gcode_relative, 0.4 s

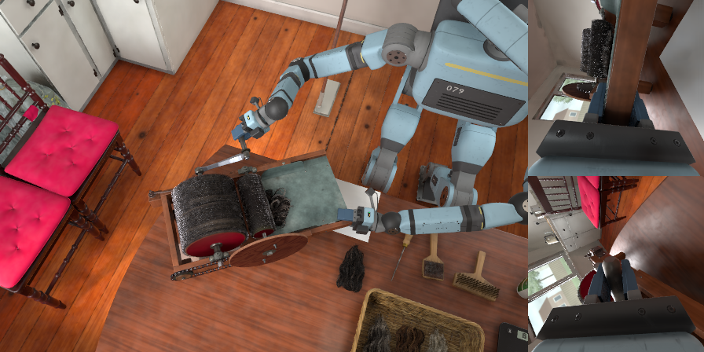R 484 -717 220, 47 -65 -60, -35 49 -80, 20. L 614 -301 122, 21 -98 0, 0 0 -100, 31. Camera 1180 -351 1420, -43 -17 -89, -34 94 -1

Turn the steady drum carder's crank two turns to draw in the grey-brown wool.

T1 G91 G1 X1.1 Y-1.6 Z14.5 A-1.9 B-1.2 C-0.1 S0.0
T2 G91 G1 X0.1 Y0.0 Z0.0 A0.0 B0.0 C0.0 S0.0
